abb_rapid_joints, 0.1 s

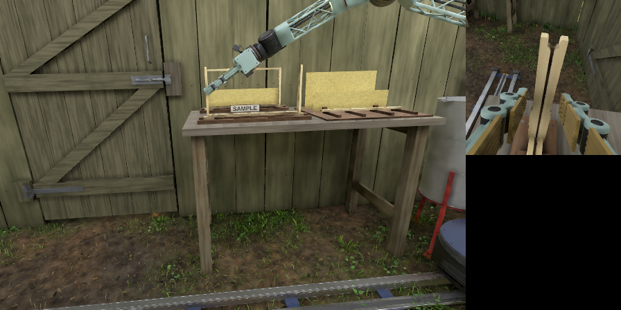R joints 36 64 53 62 21 106, 1139 -685 954, 80 -20 -57, -24 -97 0, 50. Torso joints 40. Base. Camera 1434 490 1007, -31 -90 -30, -94 33 -3
MoveAbsJ [36.4,63.6,53.1,62.2,20.8,106.1], vmax, fine, tool0;
g_MoveTo 50.1;
Set_torso [39.6];
Set_base [0.0,0.0,0.0];

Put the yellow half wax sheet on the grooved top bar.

MoveAbsJ [36.3,63.5,53.3,62.5,20.8,105.7], vmax, fine, tool0;
Set_base [0.1,0.0,0.0];
